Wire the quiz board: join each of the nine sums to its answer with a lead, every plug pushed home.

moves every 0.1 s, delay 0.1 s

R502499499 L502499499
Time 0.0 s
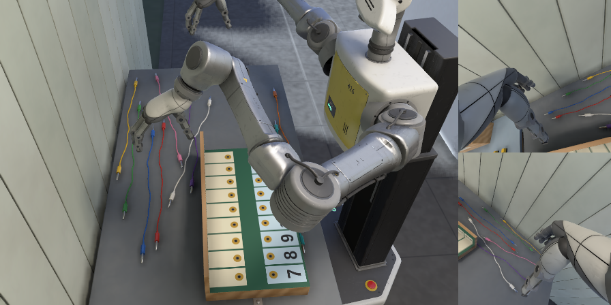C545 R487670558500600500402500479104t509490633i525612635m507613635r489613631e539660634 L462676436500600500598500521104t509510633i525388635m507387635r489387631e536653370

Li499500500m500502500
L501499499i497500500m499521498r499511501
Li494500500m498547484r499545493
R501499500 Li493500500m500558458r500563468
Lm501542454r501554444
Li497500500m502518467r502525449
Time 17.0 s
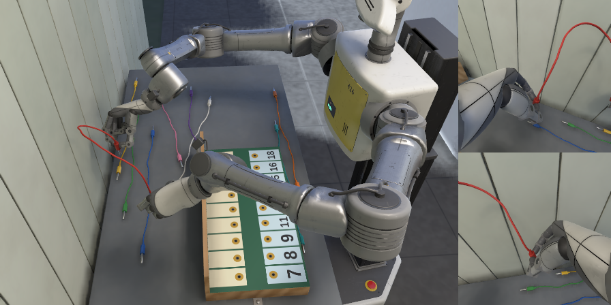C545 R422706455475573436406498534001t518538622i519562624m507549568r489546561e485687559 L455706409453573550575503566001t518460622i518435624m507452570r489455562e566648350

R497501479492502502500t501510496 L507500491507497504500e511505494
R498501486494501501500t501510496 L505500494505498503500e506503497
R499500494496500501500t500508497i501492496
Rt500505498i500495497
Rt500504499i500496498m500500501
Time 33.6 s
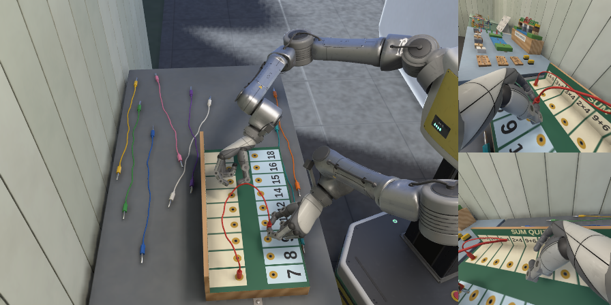C545 R504738451502571429400500497011t517531622i518570623m507547580r489544571e562693567 L528740415425564515520500598000t518460622i519436624m507452570r489454562e606664370

L502506500502500500500t499495498r500500499
L502505501502500500500t499495498
L502504500502500501500t498495498
L501503500t498495498
L501504499t498495498
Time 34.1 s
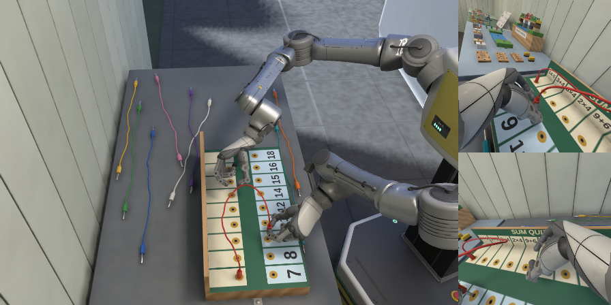C545 R504738451502571429400500497011t517531622i518570623m507547580r489544571e562693567 L528743415424563518520497598001t518460622i519435624m507451569r489454561e606666369

L501504500t498495498r500499500
L501504500t498495498
L502504499t498495498
L502502499t498495498
Lt498495498
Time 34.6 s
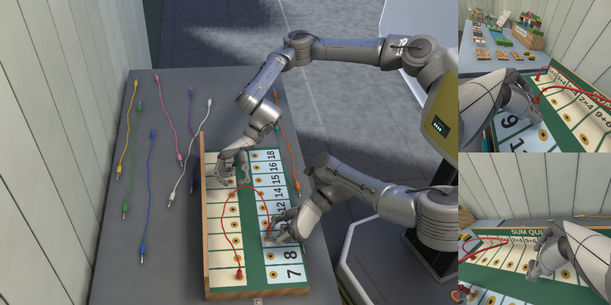C545 R504738451502571429400500497011t517531622i518570623m507547580r489544571e562693567 L528745415425563518520497598001t518460622i519435624m507451569r489453561e606668370

L501500500t498495498
Lt498495498
Lt498495498
Lt498495498
Lt498495498
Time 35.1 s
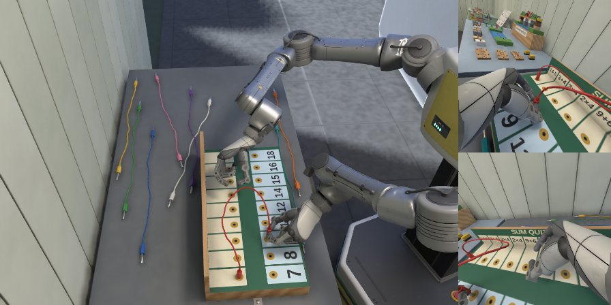C545 R504738451502571429400500497011t517531622i518570623m507547580r489544571e562693567 L528746415424563518520497598001t518460622i519435624m507451569r489453561e606668370

Lt498494498i501505498
R501498503 L501499500500494500500t499491497i502508497
R499497507 L501500501500487500500t499490497i502509496m500500499
R497497512 L501501502500484500500t499490496r500500499
R496497515 L501502502500483500500t499490496
R496496516 L501502501500482500500t499491496
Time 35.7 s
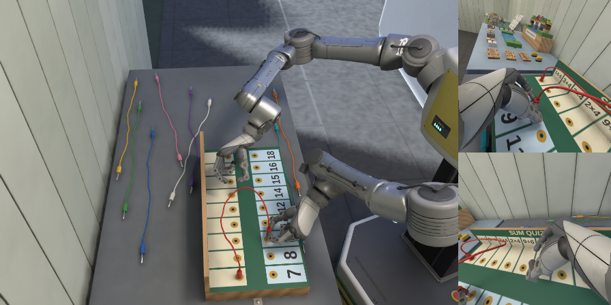C545 R502737455502571429400500497011t517531622i518570623m507547580r489544571e564691570 L528746415423563504502496600000t518460622i519436624m507451568r489453561e602672378

R496496516 L501502500500482500500t499489496i501510495e489508527
R497496515 L500502501500482500500t500487495i502512494e488502530
R497497513 L499502502500482500500t500484494i503514493e489502533
R497497511 L499502502500483500500t500482492i503516492e490501532
R499498508 L500501500499483500500t500480492i502518491
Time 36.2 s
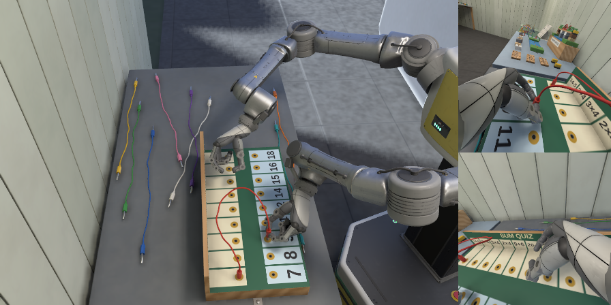C545 R500736463502571429400500497011t517531622i518570623m507547580r489544571e566688575 L528747415426563478468496595000t518460622i520436623m507451568r489454560e597674393

R500498506 L500501499499482500500t501479491i502519490
R500498503 L500502500500482500500t501479491
L500501499500488500500t501479490
Lt501478490
Lt501478489
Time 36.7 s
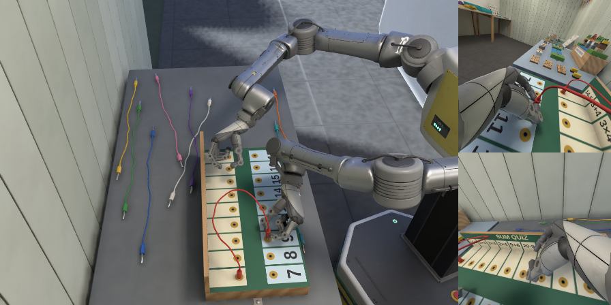C545 R499735466502571429400500497011t517531622i518570623m507547580r489544571e567688576 L528748415435563458443497582000t518460622i520437623m507451568r489454560e595678403

Lt502478489
Lt502478489
Lt502478489
Lt502478489
Lt502478489
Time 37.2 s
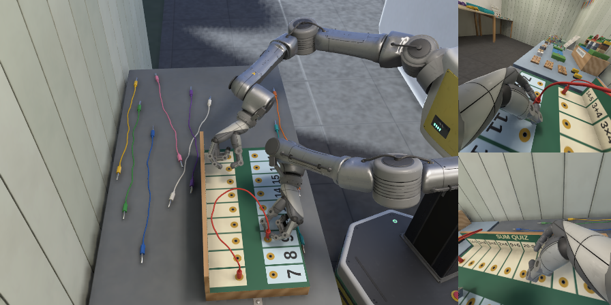C545 R499735466502571429400500497011t517531622i518570623m507547580r489544571e567688576 L528748415435563458443497582000t518460622i520437623m507451568r489454560e595679403

Lt502478489
Lt502478489i503517490
Lt502478489
Lt502478489
Lt501486494i502511495
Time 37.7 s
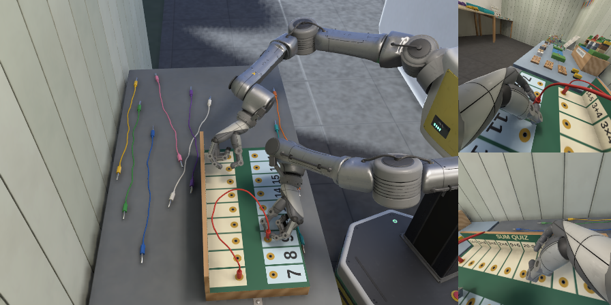C545 R499735466502571429400500497011t517531622i518570623m507547580r489544571e567688576 L528748415435563458443497582000t518460622i519437623m507451568r489454560e595679403

L501500499t500498499i500502499
L501501499500503500500t500501500i500499500
L502500498500510499500
L502499496501516499500t500501500i500499500
L501498496501519499500t500501500i500499500
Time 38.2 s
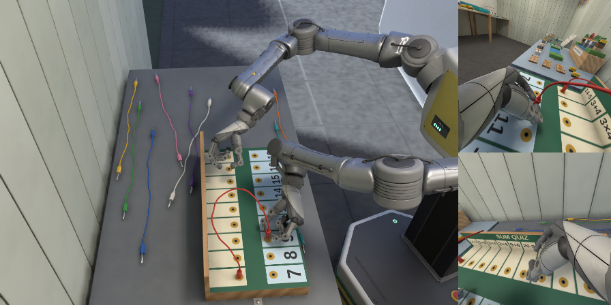C545 R499735466502571429400500497011t517531622i518570623m507547580r489544571e567688576 L528749415432564465452497588002t518462622i519436623m507451568r489454560e596676398

L501498496500519498500t499504500i499496500
L501498497500519498500t499508500i499494500m500501505r500502504
L501498498500519498500m500500506r500503507
L501498497500519498500t500504500m500500506r500502508
L501498497500519498500t500500499m500500506r500501506
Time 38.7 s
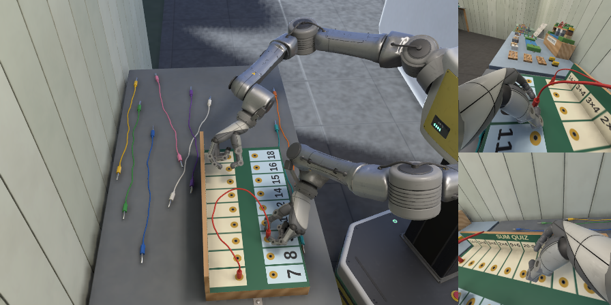C545 R499735466502571429400500497011t517531622i518570623m507547580r489544571e567688576 L527748415426566491486498599013t516470622i518430623m507452573r489456565e599668386

L501498498500519499500t500499500m500501505r500500504
L501498498499518499500m500500502
L501499498499518498500m500500502
L501499498499519498500m500500502r500500501
L501499498499519499500
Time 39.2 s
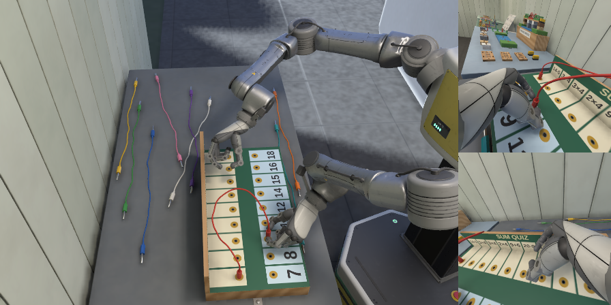C545 R499735466502571429400500497011t517531622i518570623m507547580r489544571e567688576 L527748415429569516522499598012t516469622i518429623m507453578r489456571e604661375

L501499497499519499500
L501498498500519498500
L501498498500516499500
hold
L501499499500502500500
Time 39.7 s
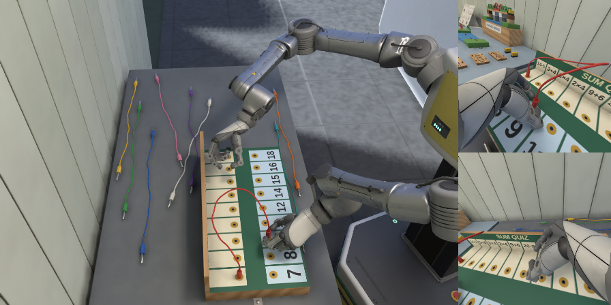C545 R499735466502571429400500497011t517531622i518570623m507547580r489544571e567688576 L527748415439571536551500586012t516469622i518429623m507453580r489456571e609658366

hold
L501499500500500500500
Lt500497500i500502501
Lt501495500i501504501
Lt501495500i501505500
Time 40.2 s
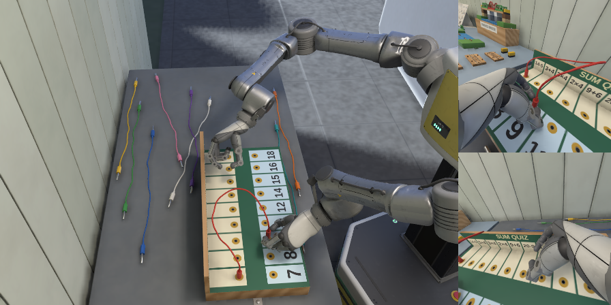C545 R499735466502571429400500497011t517531622i518570623m507547580r489544571e567688576 L527748415440571537552500585009t517467622i518430624m507453580r489456571e609658366

Lt501495500i501506500
Lt501495500i500506500
Lt501495500i500505500
Lt500496499i500504498
Lt502481492i504518489m500500498r500500498
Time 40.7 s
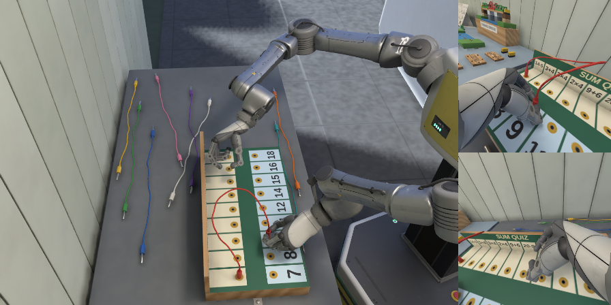C545 R499735466502571429400500497011t517531622i518570623m507547580r489544571e567688576 L527748415439571537552500585002t517462623i518436625m507453580r489456571e609658366

Lt504468482i507530478m500500496r500500497
Lt505462477i508534473r500500497
Lt505462477m500500497r500500497
Lt505462477m500500497r500500497
L501499499500497500500t505462477m500500497r500500497
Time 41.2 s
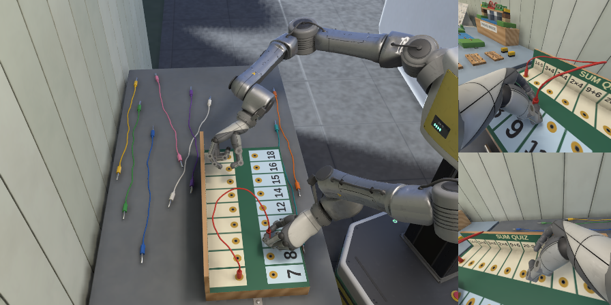C545 R499735466502571429400500497011t517531622i518570623m507547580r489544571e567688576 L527748415440571537552500585000t518461622i519437623m507453575r489456567e609658366

L501500499500490500500t505462477m500500497r500499497
L501500500499484501500t505462477m500500497r500499497
L501501500499482501500t505462476i508534473m500500497r500499497e486509522
L501502500500481500500t505463476m500500497r500499497
L501502499500481500500t505463476m500499497
